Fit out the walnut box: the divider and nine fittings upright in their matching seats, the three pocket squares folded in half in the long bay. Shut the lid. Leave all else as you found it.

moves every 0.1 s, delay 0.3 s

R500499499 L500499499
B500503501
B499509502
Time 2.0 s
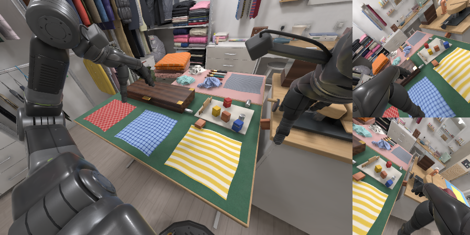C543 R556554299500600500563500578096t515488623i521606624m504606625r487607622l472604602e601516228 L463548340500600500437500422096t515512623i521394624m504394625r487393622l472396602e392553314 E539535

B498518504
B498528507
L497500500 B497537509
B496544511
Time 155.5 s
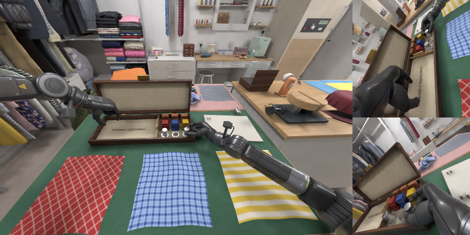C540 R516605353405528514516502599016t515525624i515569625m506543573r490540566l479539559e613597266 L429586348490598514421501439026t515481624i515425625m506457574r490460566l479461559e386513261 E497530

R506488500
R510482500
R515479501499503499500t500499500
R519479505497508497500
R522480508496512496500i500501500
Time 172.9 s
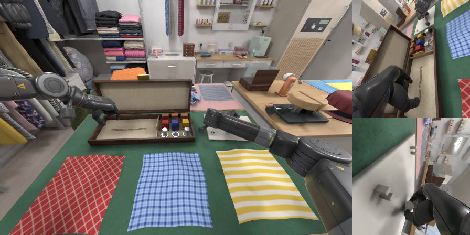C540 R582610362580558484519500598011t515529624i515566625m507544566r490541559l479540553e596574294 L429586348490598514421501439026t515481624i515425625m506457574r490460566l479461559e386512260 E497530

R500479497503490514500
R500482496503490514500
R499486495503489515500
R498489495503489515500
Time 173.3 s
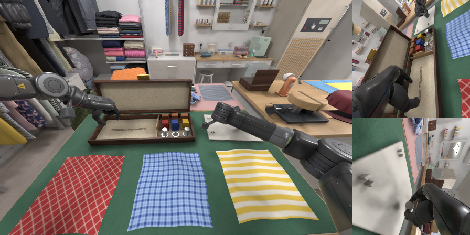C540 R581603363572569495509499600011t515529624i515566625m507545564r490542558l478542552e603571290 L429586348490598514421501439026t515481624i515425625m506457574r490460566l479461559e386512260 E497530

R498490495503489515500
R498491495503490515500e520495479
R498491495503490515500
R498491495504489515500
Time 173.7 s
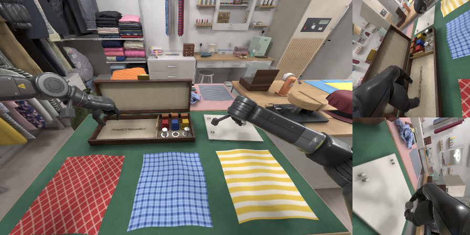C540 R580599361555583508494494600011t515529624i515566625m507545564r490542558l478542552e612569282 L429586348490598514421501439026t515481624i515425625m506457574r490460566l479461559e386512260 E497530

R498492495503489514500
R498492496503489514500
R498492496503489515500
R498492495503489515500
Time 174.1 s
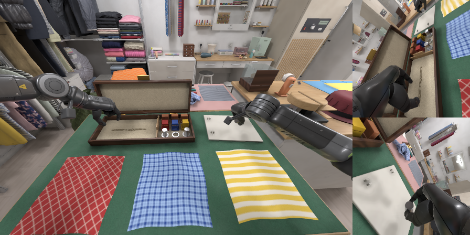C540 R578596360534592520480487597011t515529624i515566625m507545564r490542558l478542552e620568273 L429586348490598514421501439026t515481624i515425625m506457574r490460566l479461559e386513261 E497530

R498492495503489515500
R498492496503489515500
R498492496503490515500
R498492496504490515500
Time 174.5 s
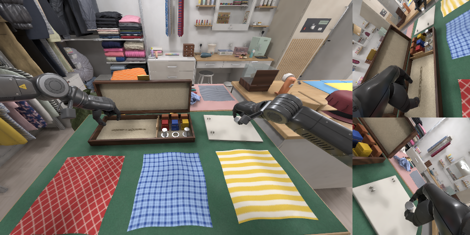C540 R576593359511596527468478592011t515529624i515566625m507545564r490542558l478542552e626567264 L429586348490598514421501439026t515481624i515425625m506457574r490460566l479461559e386513261 E497530

R496493496503490514500
R494493496502491514500
R482494497499494513500
R466496497494499510500
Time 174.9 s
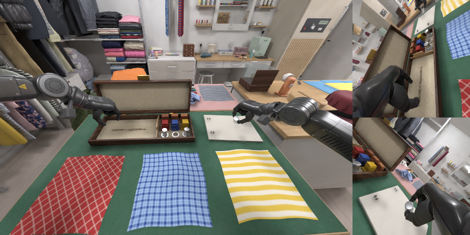C540 R574591358486594532461466585011t515529624i515566625m507545564r490542558l478542552e630566257 L429586348490598514421501439026t515481624i515425625m506457574r490460566l479461559e386513261 E497530

R452497496490503507500e488504525
R448498496489505506500
R447497496489505506500
R448498495489505506500
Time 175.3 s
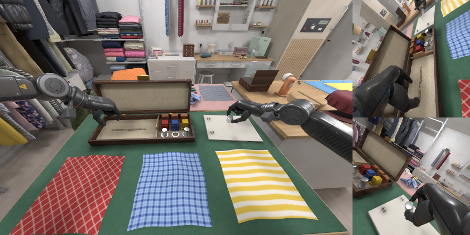C540 R563589357469591526462463585011t515529624i515566625m507545564r490542558l478542552e629568258 L429586348490598514421500439026t515481624i515425625m506457574r490460566l479461559e386513261 E497530

R448497496489504506500
R448498496489504506500
R448498496489505506500e471503533
R448498496489505506500e469502531
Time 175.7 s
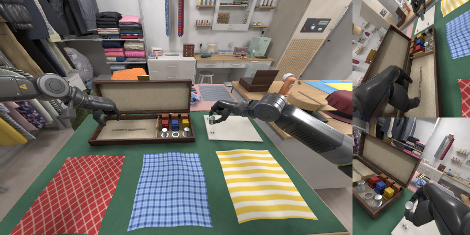C540 R541589355463592514471474592011t515529624i515566625m507545564r490542558l478542552e622570270 L429586348490598514421500439026t515481624i515425625m506457574r490460566l479461559e386513261 E497530

R449498496489505506500e467502529
R449498495489505506500e465503528
R455504496490504505500e468505522
R466511497493503504500
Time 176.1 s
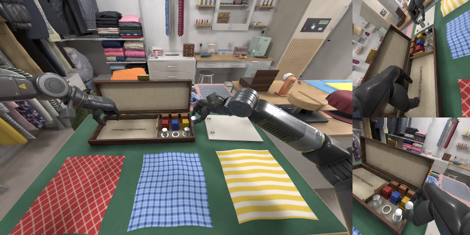C540 R519588354455589502479488597011t515529624i515566625m507545564r490542558l478542552e610572284 L429586348490598514421500439026t515481624i515425625m506457574r490460566l479461559e386513260 E497530

R479519498496502503500
R492524498498501502500
R499521499
R502515499
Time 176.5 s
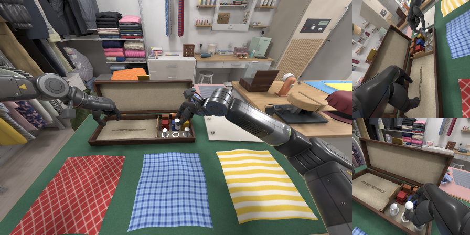C540 R502591352449586493485499599011t515529624i515566625m507545564r490542558l478542552e598574293 L430586348490598514421501439026t515481624i515425625m506457574r490460566l479461559e387513260 E497530

R501508499
hold
hold
R501499499
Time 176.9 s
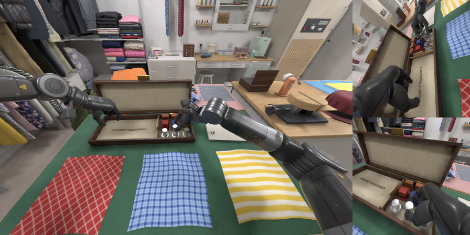C540 R501600352448585492486500599011t515529624i515566625m507545564r490542558l478542552e596579293 L429586348490598514421501439026t515481624i515425625m506457574r490460566l479461559e386513260 E497530

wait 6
R501499499
R502501498498500502500
R502503498
R501503499
R500503499
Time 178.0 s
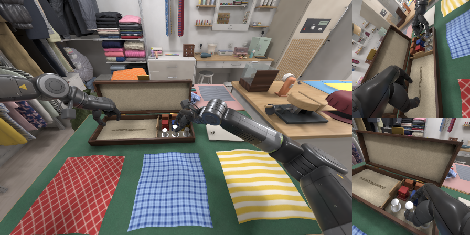C540 R501600352448585492486500599011t515529624i515566625m507545564r490542558l478542552e596579292 L429586348490598514421501439026t515481624i515425625m506457574r490460566l479461559e386513260 E497530

R500503498
R500503499
R500503499
R501503499
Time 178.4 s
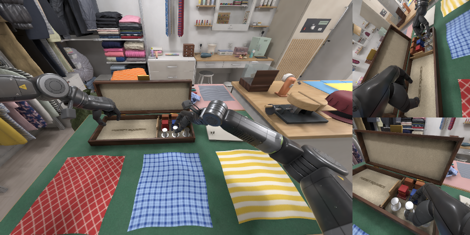C540 R501602352446584491486502599011t515529624i515566625m507545564r490542558l478542552e597580292 L429586348490598514421501439026t515481624i515425625m506457574r490460566l479461559e386513260 E497530

hold
R501499499
hold
hold
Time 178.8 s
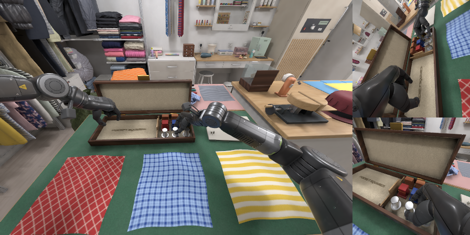C540 R501603352446584491486502599011t515529624i515566625m507545564r490542558l478542552e597581291 L429586348490598514421501439026t515481624i515425625m506457574r490460566l479461559e386513260 E497530

Rt500503499i501497499
Rt501500500i500499500
Rt500499500i500501500
Rt500498500i500502500
Rt500498500i500502500
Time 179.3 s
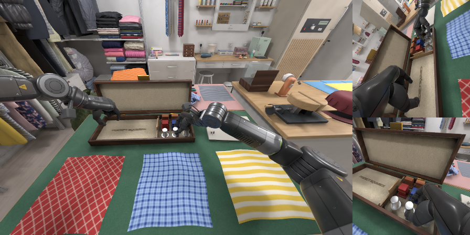C540 R501604352446584491486501599012t515529624i515566625m507545564r490542558l478542552e597581291 L429586348490598514421501439026t515481624i515425625m506457574r490460566l479461559e386513260 E497530

Rt500497500i500503500
Rt500497500i500502500m500499503r500500502l500500502
Rt500497500m500499505r501498503l500498503
Ri500501500m499500506r500499506l500499503
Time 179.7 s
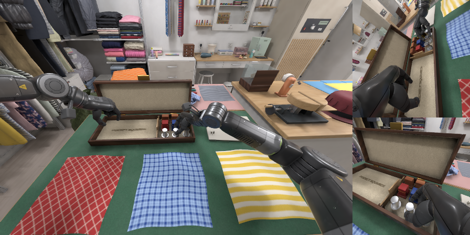C540 R501604352446584491486502599015t515527624i515568625m507545564r490542558l478542552e597581291 L429586348490598514421501439026t515481624i515425625m506457574r490460566l479461559e386513261 E497530

Rm499500506l501498503
Rm500500502r500500504l501499503
Rm500500502l501499503
Rm500500502r500500502
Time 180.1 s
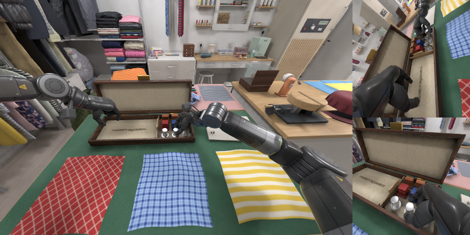C540 R501604352446584491486502599019t515524624i515570625m506544569r490540562l478540555e597581291 L429586348490598514421501439026t515481624i515425625m506457574r490460566l479461559e386513261 E497530

Rl500500502
R501494499m500500502l500500501
R501488499
R502480499
R505474498
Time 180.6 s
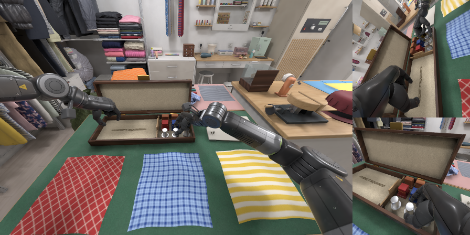C540 R501603352446584491486502599019t515523624i515571625m506544573r490540566l479539559e597581291 L429586348490598514421501439026t515481624i515425625m506457574r490460566l479461559e386513261 E497530

R514475491501499497500e510482500
R523480484502498493500
R533488476503497489500
R539494471503496487500t500499500
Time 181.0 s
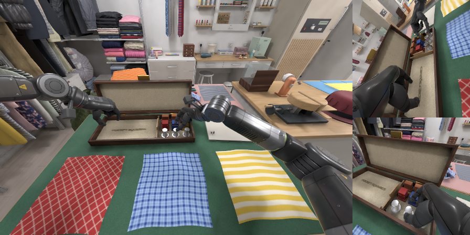C540 R503595351446584491486501599019t515523624i515571625m506544574r490540566l478539559e597578292 L429586348490598514421501439026t515481624i515425625m506457574r490460566l479461559e387513260 E497530

R542498470503496486500
R543499470503496485500
R542499469504495485500
R542498469504495485500
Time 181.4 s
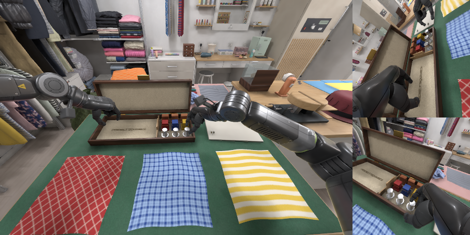C540 R517591341461592493481500598019t515523624i515571625m506544574r490540566l478539559e607571287 L429586348490598514421501439026t515481624i515425625m506457574r490460566l479461559e386512260 E497530

R540499470503496486500
R538499472503496487500
R533499475502497488500
R527499480502497490500
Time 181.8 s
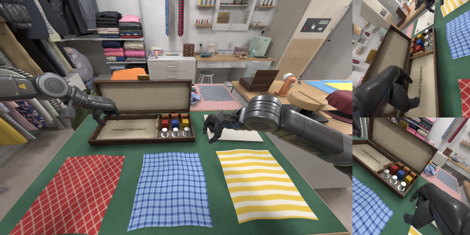C540 R535591329482598497475498597020t515522624i515571625m506544574r490540566l478539559e619566276 L429586348490598514421501439026t515481624i515425625m506457574r490460566l479461559e386513260 E497530

R518499486501498493500
R511499491500499496500
R505499496
hold
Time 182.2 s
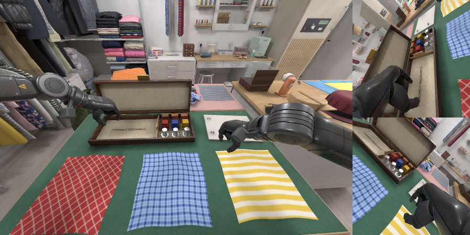C540 R549591320497600500471499596020t515522624i515571625m506544574r490540566l478539559e626563265 L429586348490598514421501439026t515481624i515425625m506457574r490460566l479461559e386513261 E497530

R500499499
hold
hold
R500499499
B499499500
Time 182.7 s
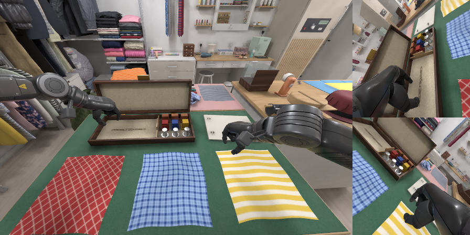C540 R551591318499600500471500596020t515522624i515571625m506544574r490540566l478539559e628562262 L429586348490598514421501439026t515481624i515425625m506457574r490460566l479461559e386513261 E497530

B494492500
B486480500
R503499497501500500500 B477468501
B472462501
B472462500
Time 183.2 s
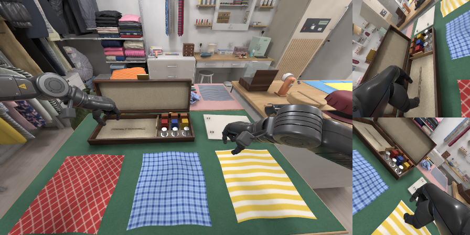C540 R551591318500600499471501596020t515522624i515571625m506544574r490540566l478539559e629562262 L430587348490599514421501439026t515481624i515425625m506457574r490460566l479461559e387512260 E497530

B476468500
B484479500
B494490500
B499489500
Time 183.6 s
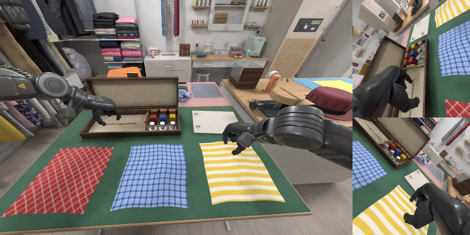C540 R550591318499600501471499596020t515522624i515571625m506544574r490540566l478539559e625562264 L429585348489598515421500439026t515481624i515425625m506457574r490460566l479461559e383512263 E497530

B498476500
B496462500
B494451500
B493448500
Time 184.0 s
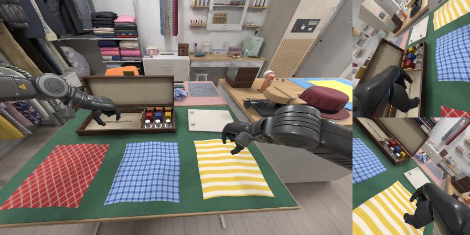C540 R551591318500600500470500596020t515522624i515571625m506544574r490540566l478539559e628562263 L430587348490599514421501439026t515481624i515425625m506457574r490460566l479461559e387513261 E497530

B494452500
B495462500
B497476500
B499490500
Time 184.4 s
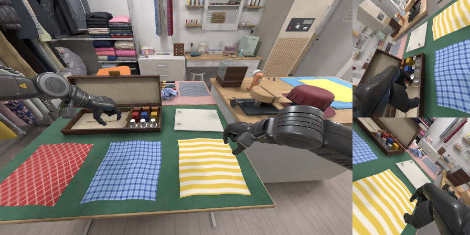C540 R551591318499600500471499596020t515522624i515571625m506544574r490540566l478539559e624562262 L429585348489598515420500439026t515481624i515425625m506457574r490460566l479461559e383512261 E497530

hold
hold
hold
hold
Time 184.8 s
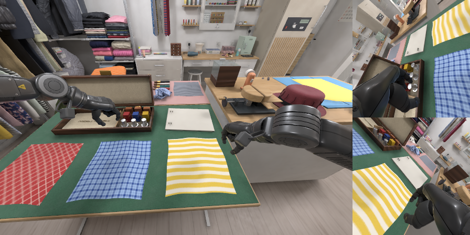C540 R549591318500600500471500596020t515522624i515571625m506544574r490540566l478539559e626562263 L428586348490598514421500439026t515481624i515425625m506457574r490460566l479461559e385513261 E497530

hold
hold
hold
hold
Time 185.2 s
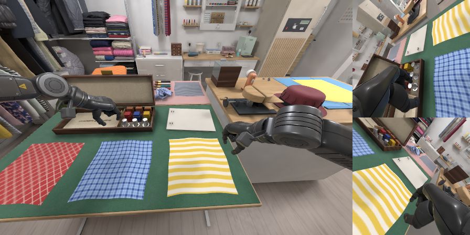C540 R551591318500600500471500596020t515522624i515571625m506544574r490540566l478539559e628562262 L429586348490598514421501439026t515481624i515425625m506457574r490460566l479461559e386513261 E497530

hold
L498497499501499499500
L494496498501498498500
L489495497502497497500
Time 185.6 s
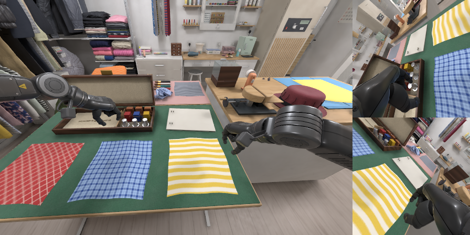C540 R551591318500600500471500596020t515522624i515571625m506544574r490540566l478539559e628562262 L429586348490598514421501439026t515481624i515425625m506457574r490460566l479461559e386513261 E497530

L484493496503495495500
L481491496503493494500e489502483
L478490495504492492500e488503481
L476489494505491490500e484508477
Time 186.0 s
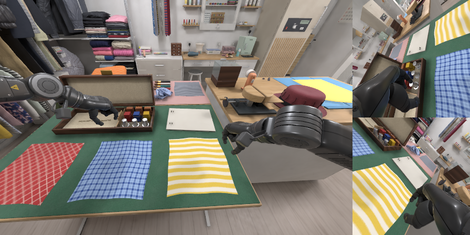C540 R550591318500600500471500596020t515522624i515571625m506544574r490540566l478539559e628562262 L426585348493598516423504437026t515481624i515425625m506457574r490460566l479461559e384513258 E497530

L474488493506489488500e481512473
L472488493506488486500e481515471
L471488492507486483500e481518468
L472489492508484480500e481523467
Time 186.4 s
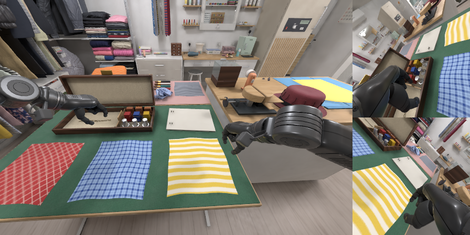C540 R550591318500600500471500596020t515522624i515571625m506544574r490540566l478539559e628562262 L416580346505597523435520427026t515481624i515425625m506457574r490460566l479461559e376517247 E497530

L474490493508483478500e482527467
L477493494507483476500e483533470
L481496494506483473500e485538473
L485499496506483471500e487543475
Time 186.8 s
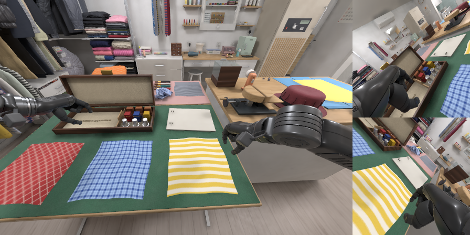C540 R551591318500600500471500596020t515522624i515571625m506544574r490540566l478539559e628562263 L406576344522591535457541419026t515481624i515425625m506457574r490460566l479461559e370523236 E497530

L492503499505484471500e490547482
L499506503504485470500e494550489
L507508507503487470500e497552497
L515510511501488471500
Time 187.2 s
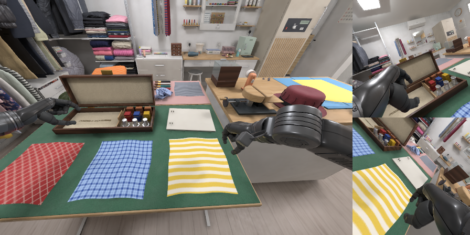C540 R551591318500600500471500596020t515522624i515571625m506544574r490540566l478539559e628562263 L399575343545574550498557418026t515481624i515425625m506457574r490460566l479461559e364539225 E497530

L522510515499490473500
L531507520498492476500
L538508521495493480500
L546507521492495485500e514537536
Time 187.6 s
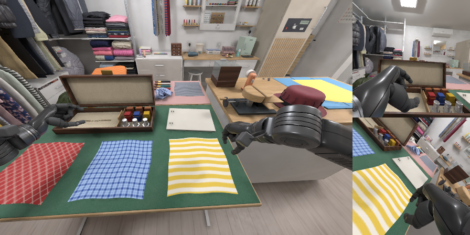C540 R551591318500600500471500596020t515522624i515571625m506544574r490540566l478539559e628562263 L404578347561549562537551423026t515482624i515425625m506457574r490460566l479461559e362560223 E497530

L553505520490497490500
L561503516489501495500
L568501510487504499500
L573500502486508503500
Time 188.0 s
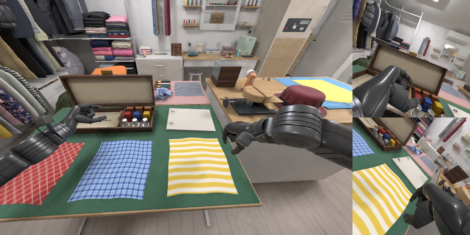C540 R551591318500600500471500596020t515522624i515571625m506544574r490540566l478539559e628562263 L421581356567538564555532423026t515482624i515425625m506457574r490460566l479461559e366578235 E497530

L576498494487511506500e524499550
L575497487488513510500e525491549
L572497479488515514500e527486547
L568497472489516517500e529482545
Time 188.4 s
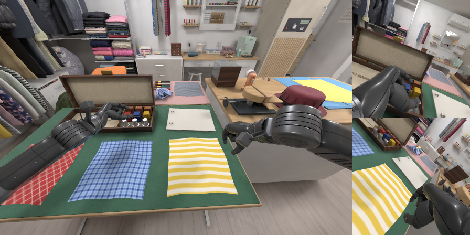C540 R551591318500600500471500596020t515522624i515571625m506544574r490540566l478539559e628562263 L450582359572549550549516414026t515482624i515425625m506457574r490460566l479461559e375586255 E497530

L560498467491517519500e529478540
L552499464493517521500e529474537
L542500463494516522500e528472532
L532502464495515523500e527472528
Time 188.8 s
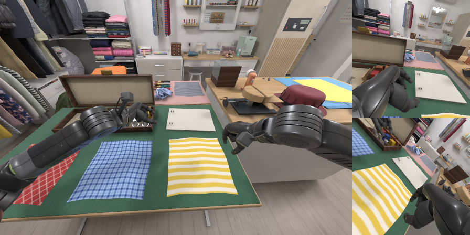C540 R550591318500600500471500596020t515522624i515571625m506544574r490540566l478539559e628562262 L479582348567569526527510404026t515482624i515425625m506457574r490460566l479461559e387581274 E497530

L524501465497514523500e525471523
L517502468498512522500e524472519
L511501471498511521500e523473516
L506502475499510520500e520476513
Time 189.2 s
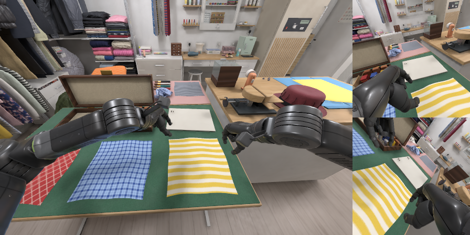C540 R550591318500600500471500596020t515522624i515571625m506544574r490540566l478539559e628562262 L495584332545589506501506400026t515482624i515425625m506457574r490460566l479461559e398570288 E497530

L502501479500508517500e517479509
L500500483500506514500e514481506
L499499487500505512500e512485505
L498499491500503509500
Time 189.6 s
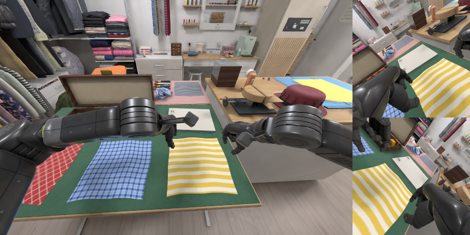C540 R550591318500600500471500596020t515522624i515571625m506544574r490540566l478539559e628562262 L498586321517599501485503401026t515482624i515425625m506457574r490460566l479461559e408559295 E497530

L498499494500502506500
L499499497
L499499498
hold
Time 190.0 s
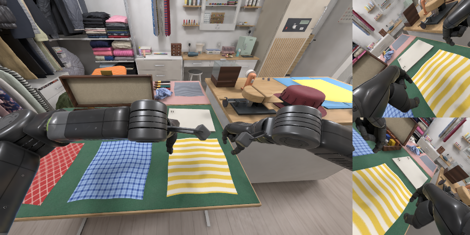C540 R550592318500600500471500596020t515522624i515571625m506544574r490540566l478539559e628562263 L497586316501600500479500402026t515482624i515425625m506457574r490460566l479461559e413553297 E497530

hold
L499500499
R499503499 L499505499
R499509499 L499511499t500499500
R500516499501500500500 L499520500i500501500
R500522499 L499528501501500500500t500497500i500503500
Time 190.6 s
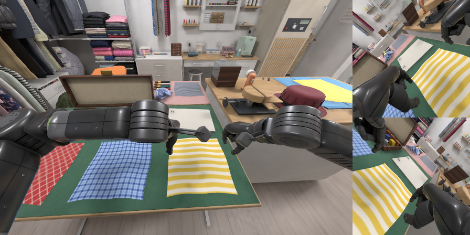C540 R550591318500600500471500596020t515522624i515571625m506544574r490540566l478539559e628562262 L497586316500600500478500402026t515482624i515425625m506457574r490460566l479461559e414552297 E497530

R500529499501500500500 L499536501t500494499i500505499m500500499r500500499
R500532499501500500500 L498540501502500499500t500498500i500502500m500499500r500500499e496522497
R499529499 L498537500t500497500i500504500m500500499
R499523499501500501500 L499530500t501492499i501509499m500500497r500500497l500500498
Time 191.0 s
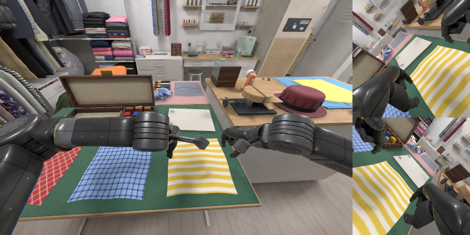C540 R550598318500600501471499596020t515522624i515571625m506544574r490540566l478539559e628564261 L497594316500600500478500402024t515480624i515426625m506457574r490460566l479461559e413557297 E497530

R499515499 L499520500t500499500i500501500m500500501r500500501l501500500
R500509499501500500500 L499511499501500500500t500503500i499497500r500500501l500500501
R500504499 L499504499i499495501m500500502
hold
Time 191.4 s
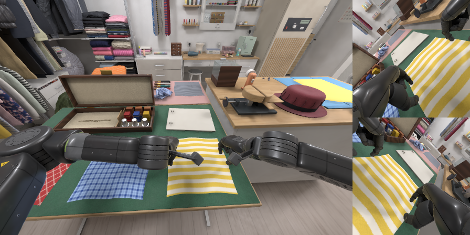C540 R550610318499600502470498596020t515522624i515571625m506544574r490540566l478539559e629568258 L497609317501600502478502402016t515475624i516431625m506457573r490460565l479461559e412566296 E497530

hold
hold
hold
hold
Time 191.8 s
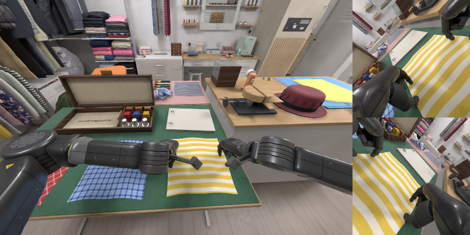C540 R551613318499600503470497595020t515522624i515571625m506544574r490540566l478539559e629569257 L497613317500600503478503402020t515478624i515429626m506457574r490460566l478461560e411568295 E497530

R498498499
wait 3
R499499500
R499500500 L499500499
R499501499 L499501499
R499501499 L499502499
R499501499
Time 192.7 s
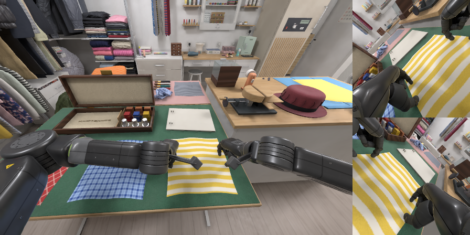C540 R550613318499600503470497595020t515522624i515571625m506544574r490540566l478539559e629569258 L497613317500600503478503402020t515478624i515429626m506457574r490460566l478461560e411568295 E497530

L499501500
R499500499 L499501500
R499501499 L499501499
Rt501500500 L499501499
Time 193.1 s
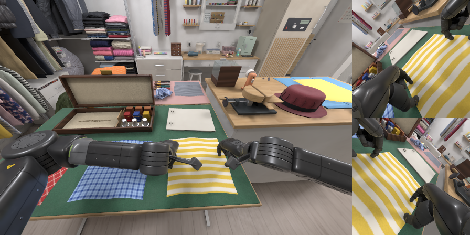C540 R550614318499600503470497595020t515522624i515571625m506544574r490540566l478539559e629569258 L497614317500600503478503402020t515478624i515429626m506457574r490460566l478461560e411569295 E497530

Lt500500501
hold
Rt501499501
hold
Rt502499501
